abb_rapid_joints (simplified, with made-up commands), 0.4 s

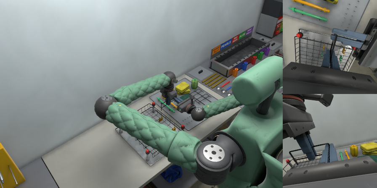R joints 39 50 -75 129 -41 -75 90, 687 -159 1019, 100 0 0, 0 -100 -1, 3. L joints 91 19 -104 103 87 -77 -4, 688 -98 1010, 0 1 -100, -100 -1 0, 4. Torso joints 788. Base. Camera -216 740 2171, 62 -43 -66, -61 -79 -6
T_ROB_R: MoveAbsJ [38.5,49.7,-74.7,129.1,-41.1,-74.7,90.3], v10, fine, tool0;
T_ROB_R: g_MoveTo 2.9;
T_ROB_L: MoveAbsJ [91.4,18.9,-103.9,103.3,87.5,-76.7,-4.5], v10, fine, tool0;
T_ROB_L: g_MoveTo 3.9;
Set_torso [788.1];
Set_base [0.0,0.0,0.0];

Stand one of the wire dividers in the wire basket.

T_ROB_R: MoveAbsJ [38.5,49.7,-74.7,129.1,-41.2,-74.8,90.3], v10, fine, tool0;
T_ROB_R: g_MoveTo 0.0;
T_ROB_L: MoveAbsJ [91.4,19.1,-103.9,103.3,87.4,-76.7,-4.7], v10, fine, tool0;
T_ROB_L: g_MoveTo 0.0;
